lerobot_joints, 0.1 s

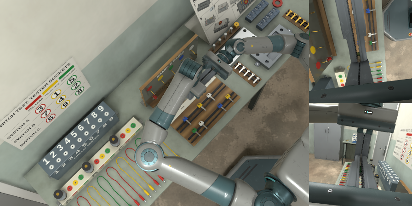R joints 54 35 -52 109 -57 37 129, 568 51 361, 0 100 0, 100 0 0, 6. L joints 99 25 -80 102 101 -101 -12, 568 79 322, 0 0 -100, -100 0 0, 1. Torso joints 748. Base. Camera 185 508 1813, 30 -19 -94, -71 -70 -8
{"right_j1.pos": 54.4, "right_j2.pos": 35.1, "right_j3.pos": -51.9, "right_j4.pos": 109.4, "right_j5.pos": -56.8, "right_j6.pos": 37.0, "right_j7.pos": 129.1, "right_grip.pos": 5, "left_j1.pos": 98.9, "left_j2.pos": 25.4, "left_j3.pos": -80.3, "left_j4.pos": 102.0, "left_j5.pos": 100.7, "left_j6.pos": -101.4, "left_j7.pos": -11.8, "left_grip.pos": 1, "t1.pos": 748.4, "forward.pos": 0.0, "left.pos": 0.0, "turn_left.pos": 0.0}

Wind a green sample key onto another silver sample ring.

{"right_j1.pos": 53.4, "right_j2.pos": 35.0, "right_j3.pos": -51.9, "right_j4.pos": 109.1, "right_j5.pos": -56.7, "right_j6.pos": 37.2, "right_j7.pos": 127.9, "right_grip.pos": 0, "left_j1.pos": 98.9, "left_j2.pos": 25.4, "left_j3.pos": -80.3, "left_j4.pos": 102.0, "left_j5.pos": 100.7, "left_j6.pos": -101.4, "left_j7.pos": -11.8, "left_grip.pos": 0, "t1.pos": 748.4, "forward.pos": 0.0, "left.pos": 0.0, "turn_left.pos": 0.0}
